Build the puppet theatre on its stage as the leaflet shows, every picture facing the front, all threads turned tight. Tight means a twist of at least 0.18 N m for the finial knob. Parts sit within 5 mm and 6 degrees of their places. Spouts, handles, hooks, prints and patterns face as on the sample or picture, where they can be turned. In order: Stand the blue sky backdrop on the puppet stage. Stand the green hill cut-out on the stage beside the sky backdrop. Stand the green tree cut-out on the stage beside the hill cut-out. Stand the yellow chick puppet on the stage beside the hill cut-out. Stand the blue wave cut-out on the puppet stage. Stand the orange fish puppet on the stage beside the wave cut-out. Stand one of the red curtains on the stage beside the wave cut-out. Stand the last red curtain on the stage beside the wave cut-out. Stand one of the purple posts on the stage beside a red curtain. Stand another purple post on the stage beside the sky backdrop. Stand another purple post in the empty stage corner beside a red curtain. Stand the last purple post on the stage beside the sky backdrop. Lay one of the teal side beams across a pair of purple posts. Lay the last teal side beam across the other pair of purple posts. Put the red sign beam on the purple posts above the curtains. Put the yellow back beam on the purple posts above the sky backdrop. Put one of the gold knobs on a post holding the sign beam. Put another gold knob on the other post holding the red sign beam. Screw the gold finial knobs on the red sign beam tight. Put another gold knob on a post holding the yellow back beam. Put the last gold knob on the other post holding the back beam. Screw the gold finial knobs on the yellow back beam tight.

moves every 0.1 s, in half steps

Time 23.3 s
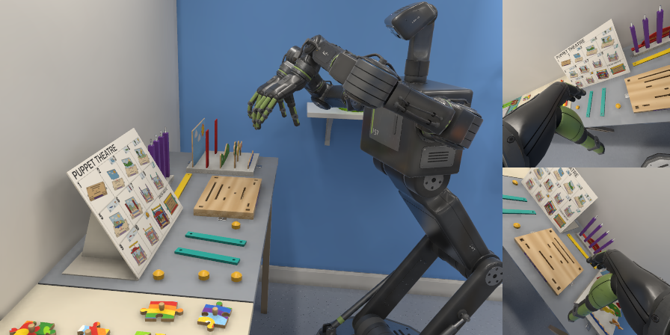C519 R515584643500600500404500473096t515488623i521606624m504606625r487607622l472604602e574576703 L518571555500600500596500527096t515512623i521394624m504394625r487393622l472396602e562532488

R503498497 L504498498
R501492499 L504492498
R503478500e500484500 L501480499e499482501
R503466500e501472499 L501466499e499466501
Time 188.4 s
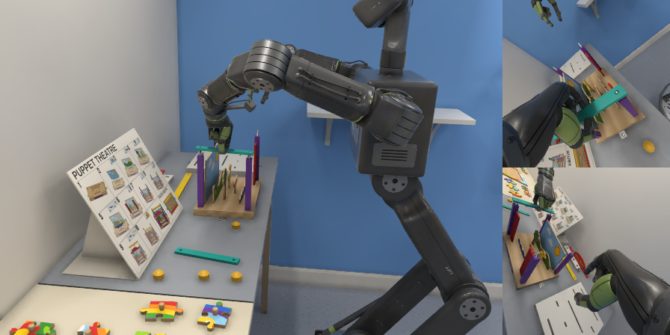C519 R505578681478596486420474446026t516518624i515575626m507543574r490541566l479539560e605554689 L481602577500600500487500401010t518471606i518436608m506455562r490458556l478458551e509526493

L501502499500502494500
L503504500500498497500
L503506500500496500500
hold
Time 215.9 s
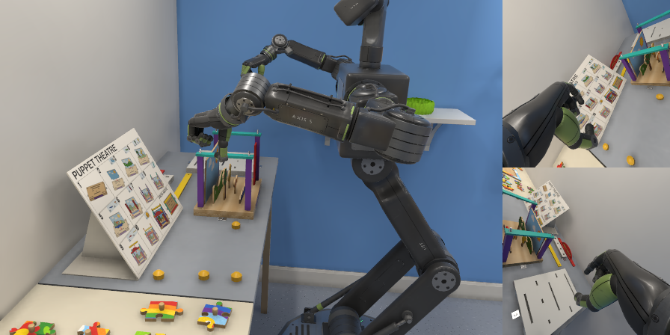C519 R498570714479597485420474446026t516518624i515575626m507543574r490541566l479539560e595554723 L476577497482596519567526431026t516482607i516424608m506457574r490460566l479461559e571552456

hold
hold
R501498501 L501500501
L500500503
R501500501
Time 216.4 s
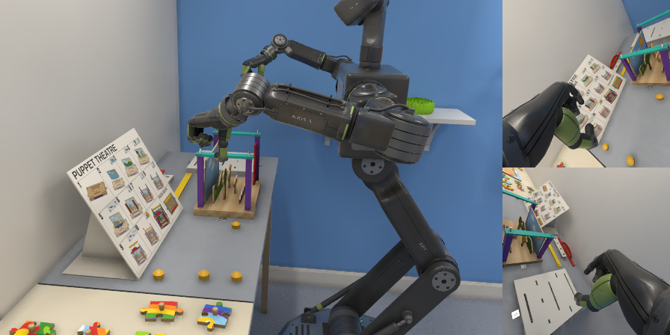C519 R498570714479597485420474446026t516518624i515575626m507543574r490541566l479539560e595554723 L476577498482597519567526430026t516482607i516424608m506457574r490460566l479461559e571552456

L500500500
hold
hold
B503497500
B510487500
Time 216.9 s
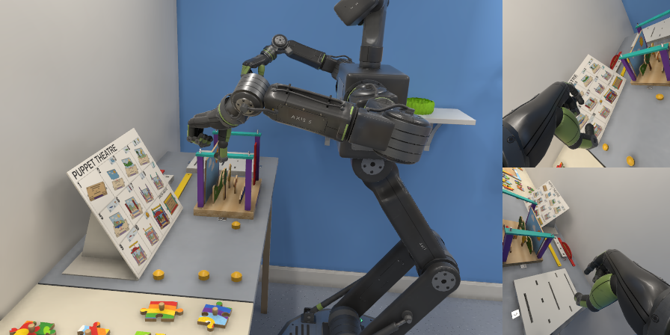C519 R498570714479597485420474446026t516518624i515575626m507543574r490541566l479539560e595554724 L476578498482596519567526430026t516482607i516424608m506457574r490460566l479461559e570552456

B519475500
B527465500
B532459499
B531460499
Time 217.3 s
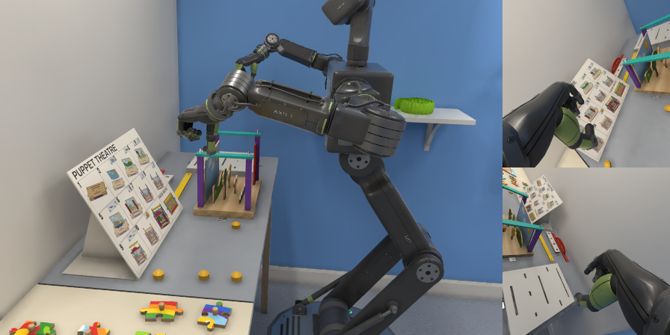C519 R489570730479597485420474446026t516518624i515575626m507543574r490541566l479539560e585554739 L467577514482596519567526430026t516482607i516424608m506457574r490460566l479461559e560552471

B527466500
B518478500
B507491500
hold
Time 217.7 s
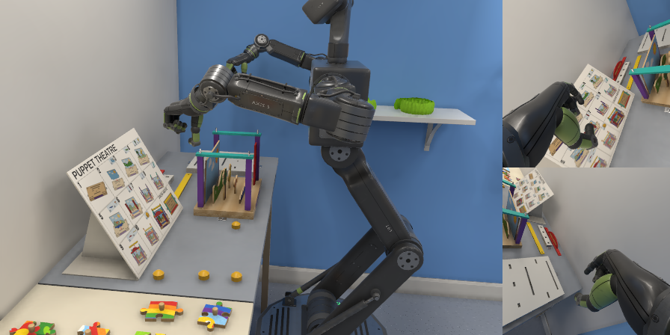C519 R480571743479597485420474446026t516518624i515575626m507543574r490541566l479539560e579554750 L458577527482597518567525430026t516482607i516424608m506457574r490460566l479461559e554552483

hold
hold
hold
R492506509 L492498512499500499500
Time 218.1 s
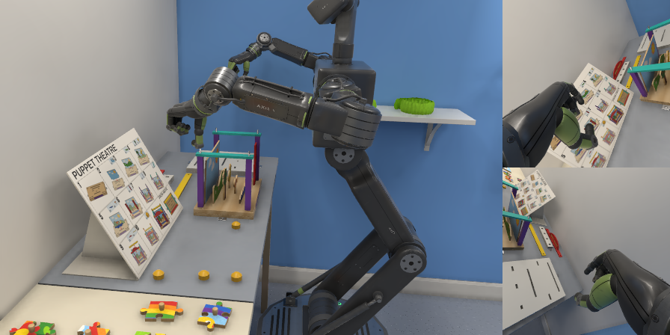C519 R482570740478597486420474446026t516518624i515575626m507543574r490541566l479539560e579554749 L460578524482596519567526430026t516482607i516424608m506457574r490460566l479461559e554552482

L498498506
hold
hold
hold
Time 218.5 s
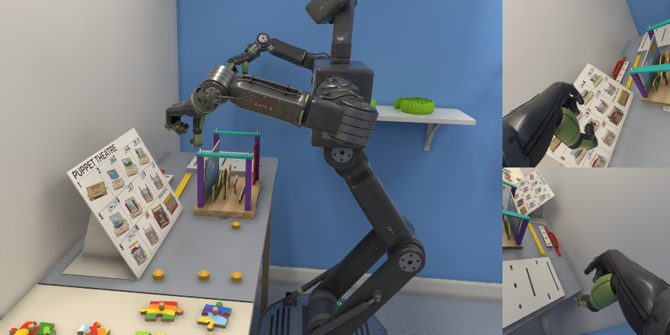C519 R481570741479597485420474446026t516518624i515575626m507543574r490541566l479539560e579554750 L459577525482597518567526430026t516482607i516424608m506457574r490460566l479461559e553552482

hold
Rt499497501i500504501m499500504
Rt499489502i502514502m499504521
Rt499479501i504520501m498526543
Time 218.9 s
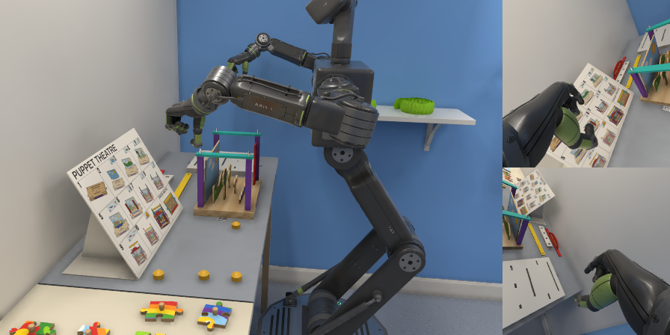C519 R481570741479597485420474446033t515514625i516581627m506543581r490541566l479539560e579554750 L459577525482597518567526430026t516482607i516424608m506457574r490460566l479461559e554552482

Rt500475498i507523498m500550545
Rt501481497i507517497m500550528
Rm502535507
Rm501519500
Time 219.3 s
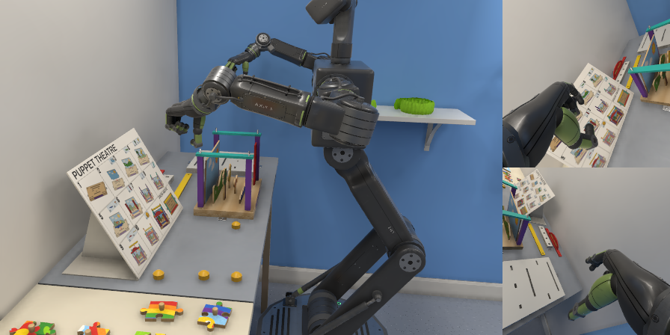C519 R481570740479597485420474446096t515489623i523604625m505596626r490541566l479539560e579554750 L459578525482597518567526430026t516482607i516424608m506457574r490460566l479461559e554552482

hold
R500500497t500504501i500496500m500494500
R492504488500502500500t500512502i500488501m500489500
R483512474500506497500t500516501i500490500m500489500
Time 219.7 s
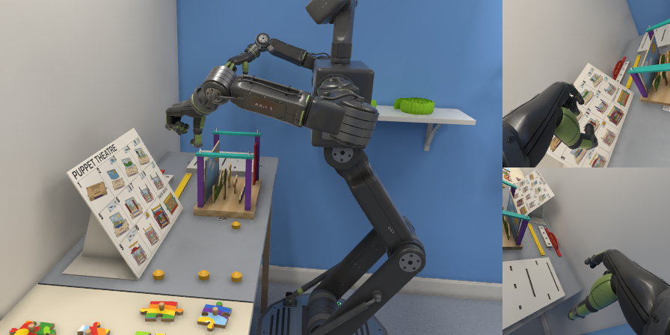C519 R481571740479597486420474446090t515493624i524598627m506597625r490541566l479539560e578554750 L459577525482597518567526430026t516482607i516424608m506457574r490460566l479461559e554552482

R469520457501508496500t500513500i500494499m500488500
R458528442501510496500t499509500i500493499m500488500
R447536427501514496500t499512500i500490500m500488500
R442540417502516494500t500513500i500490500m500488500
